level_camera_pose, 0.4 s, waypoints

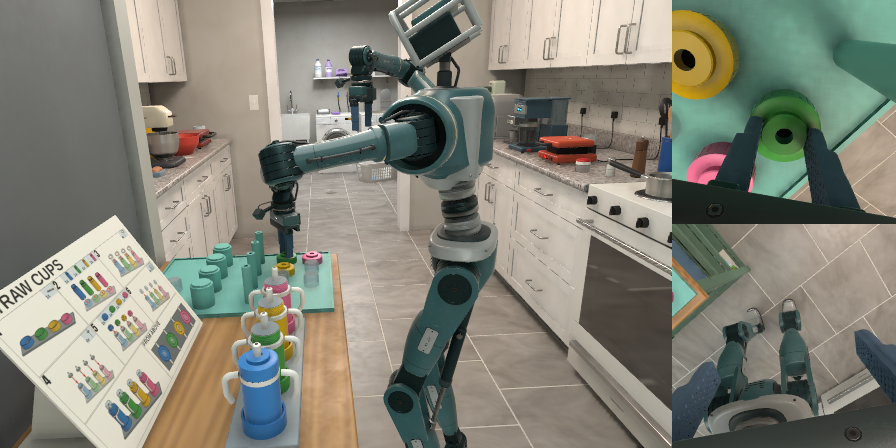R 79 151 1527, 0 100 0, 39 0 92, 110. L -163 483 1276, 0 100 0, -49 0 87, 35. Base. Camera 522, -1 30 95, 100 3 0
R520538632500600500539500592110 L459621569500600500451500587035 B500500500

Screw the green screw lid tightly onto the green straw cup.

L459608564500600500451500587019
